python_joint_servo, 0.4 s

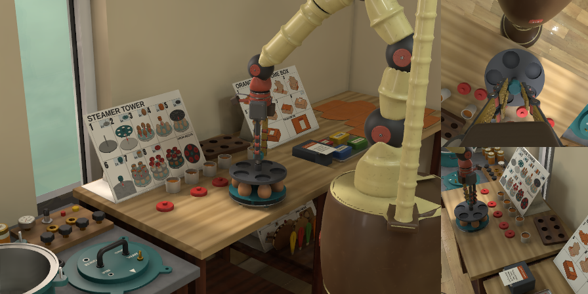R joints 15 -9 33 114 0 42 165, 422 -107 158, 0 0 -100, 1 100 0, 30. Torso joints 226. Base. Camera 76 1823 928, 22 -91 -36, -97 -24 0
arm.servo_j([0.268, -0.158, 0.579, 1.985, -0.001, 0.730, 2.885])
arm.gripper.move(0.030)
torso.move(0.226)
base.move(0.000, 0.000, 0.000)

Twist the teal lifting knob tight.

arm.servo_j([0.267, -0.157, 0.578, 1.984, -0.003, 0.733, 2.906])
arm.gripper.move(0.045)
